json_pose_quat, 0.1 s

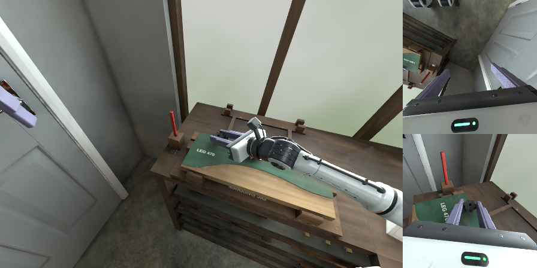R 566 -139 94, 77 44 -47, 50 -87 0, 40. L 431 351 337, 20 -1 -98, -11 99 -3, 128. Base. Head -9 46. Camera 150 -12 548, 69 -10 -72, -15 -99 0
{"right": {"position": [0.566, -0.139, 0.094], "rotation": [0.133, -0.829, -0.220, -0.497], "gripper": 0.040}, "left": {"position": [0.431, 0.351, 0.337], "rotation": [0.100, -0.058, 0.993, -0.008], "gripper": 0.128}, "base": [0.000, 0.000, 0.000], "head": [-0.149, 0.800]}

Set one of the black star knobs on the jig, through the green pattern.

{"right": {"position": [0.565, -0.138, 0.091], "rotation": [0.134, -0.828, -0.221, -0.497], "gripper": 0.030}, "left": {"position": [0.430, 0.351, 0.337]}, "head": [-0.147, 0.799]}
